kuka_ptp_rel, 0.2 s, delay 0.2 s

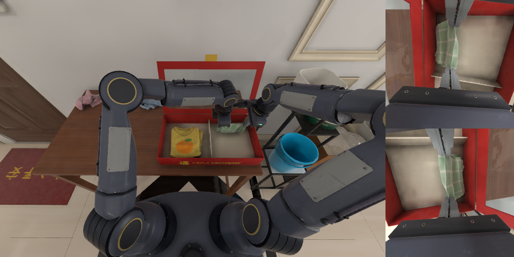R joints 11 18 7 107 -20 45 -83, 463 -252 108, 19 12 -97, 98 -1 19, 2. L joints -20 56 39 81 -55 65 -16, 464 -138 108, 19 -12 -97, -98 1 -19, 2. Torso joints 427. Base. Head 0 54. Camera 46 -1 651, 58 0 -81, 0 -100 0

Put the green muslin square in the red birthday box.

R: PTP_REL {A1 0.39, A2 -1.23, A3 -0.10, A4 2.20, A5 -0.04, A6 -1.66, A7 -0.19}
R: GRIP(0.0)
L: PTP_REL {A1 -0.32, A2 -0.57, A3 0.03, A4 1.76, A5 -0.52, A6 -0.63, A7 1.66}
L: GRIP(0.0)
